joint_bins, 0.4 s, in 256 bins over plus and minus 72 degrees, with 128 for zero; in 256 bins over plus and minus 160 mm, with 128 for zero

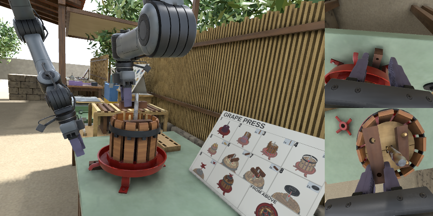R joints -7 20 -47 114 18 -96 -107, 286 -94 275, 8 -7 -99, -66 -75 0, 25. L joints 35 21 -126 85 3 -44 75, 185 36 85, 23 -26 -94, 75 66 0, 46. Torso joints 704. Base. Camera -334 -479 396, 92 35 -18, 37 -93 9

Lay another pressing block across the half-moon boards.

128 128 128 128 128 128 128 39 128 128 128 128 128 128 128 124 128 128 128 128
